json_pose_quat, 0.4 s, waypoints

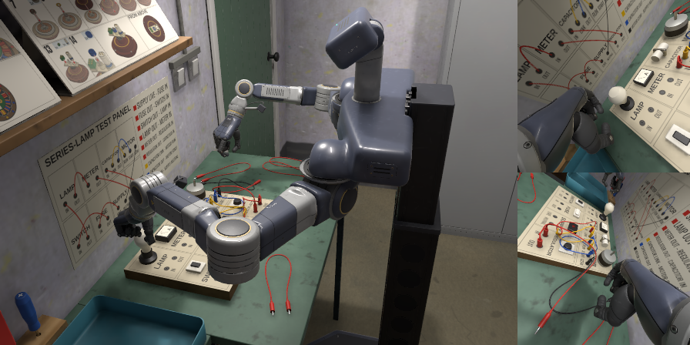R 516 -278 137, 0 1 -100, 39 92 0, 10, tips 17 29 107, 17 65 108, 6 43 75, -10 40 67, -21 39 59. L 553 263 160, 0 0 -100, -90 43 0, 10, tips 18 -29 106, 18 -65 108, 6 -43 74, -10 -41 66, -22 -39 59. Base. Camera -44 1039 874, 28 -82 -50, -95 -30 -5
{"right": {"position": [0.516, -0.278, 0.137], "rotation": [0.002, -0.200, -0.980, -0.003], "gripper": 0.010, "thumb": [0.017, 0.029, 0.107], "index": [0.017, 0.065, 0.108], "middle": [0.006, 0.043, 0.075], "ring": [-0.010, 0.040, 0.067], "little": [-0.021, 0.039, 0.059]}, "left": {"position": [0.553, 0.263, 0.160], "rotation": [0.001, -0.536, 0.844, 0.002], "gripper": 0.010, "thumb": [0.018, -0.029, 0.106], "index": [0.018, -0.065, 0.108], "middle": [0.006, -0.043, 0.074], "ring": [-0.010, -0.041, 0.066], "little": [-0.022, -0.039, 0.059]}, "base": [0.000, 0.000, 0.000]}

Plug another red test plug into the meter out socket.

{"right": {"position": [0.496, -0.290, 0.118], "rotation": [0.001, 0.045, -0.999, -0.001], "gripper": 0.012, "thumb": [0.017, 0.028, 0.107], "ring": [-0.010, 0.040, 0.066]}, "left": {"thumb": [0.018, -0.029, 0.107], "index": [0.017, -0.064, 0.108], "ring": [-0.010, -0.040, 0.065]}}
